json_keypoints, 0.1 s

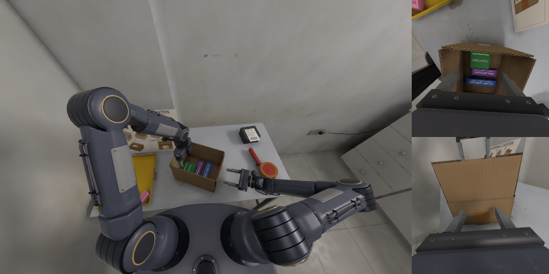R 354 -142 90, 36 91 -21, 93 -36 0, 69. L 438 97 187, 0 0 -100, 93 -36 0, 97. Base. Camera 48 -5 867, 61 -2 -79, -4 -100 0
{"right": {"points": [311.2, -251.0, 114.8, 312.4, -125.4, 89.9, 395.1, -157.8, 89.6]}, "left": {"points": [437.3, 97.3, 307.5, 492.1, 76.2, 187.7, 383.3, 118.3, 187.3]}, "base": [0.0, 0.0, 0.000]}

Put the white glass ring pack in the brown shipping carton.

{"right": {"points": [311.2, -251.0, 115.0, 312.4, -125.5, 89.9, 395.2, -157.9, 89.7]}, "left": {"points": [436.8, 133.5, 338.0, 490.4, 114.8, 218.0, 381.7, 148.2, 218.1]}}
